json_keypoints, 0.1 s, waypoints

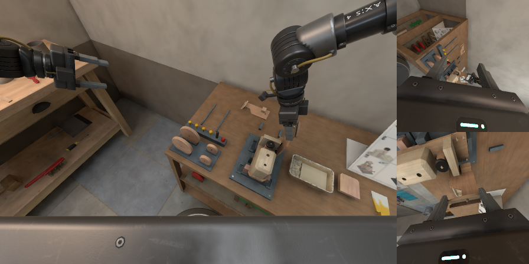R 430 -333 991, -22 -41 -89, 88 -48 0, 72. L 558 317 1122, 43 -75 -51, 25 -44 86, 71. Base. Head 0 55. Camera 122 0 1410, 57 0 -82, 0 -100 0
{"right": {"points": [456.3, -283.9, 1097.2, 389.5, -310.8, 990.8, 469.9, -355.2, 991.1]}, "left": {"points": [505.9, 406.3, 1182.6, 569.1, 296.7, 1161.1, 546.4, 336.6, 1082.7]}, "base": [0.0, 0.0, 0.000], "head": [-0.002, 0.959]}

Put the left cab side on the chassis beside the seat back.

{"right": {"points": [461.4, -275.1, 1093.5, 399.4, -304.8, 987.2, 470.1, -343.8, 987.5]}, "left": {"points": [505.5, 406.9, 1183.3, 569.0, 297.6, 1161.1, 545.8, 337.8, 1083.0]}, "head": [-0.014, 0.956]}
